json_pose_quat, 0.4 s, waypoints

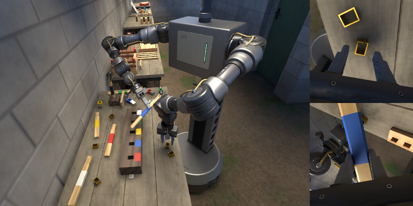R 372 -118 200, 0 77 -64, -40 -59 -70, 29. L 400 60 50, 0 0 -100, 49 -87 0, 46. Base. Camera 878 505 818, -54 -60 -59, -72 69 -5
{"right": {"position": [0.372, -0.118, 0.200], "rotation": [0.415, -0.886, 0.186, 0.087], "gripper": 0.029}, "left": {"position": [0.400, 0.060, 0.050], "rotation": [0.002, 0.968, 0.252, 0.001], "gripper": 0.046}, "base": [0.000, 0.000, 0.000]}

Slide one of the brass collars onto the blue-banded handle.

{"right": {"position": [0.417, -0.110, 0.228], "rotation": [0.489, -0.777, 0.368, 0.145], "gripper": 0.000}}
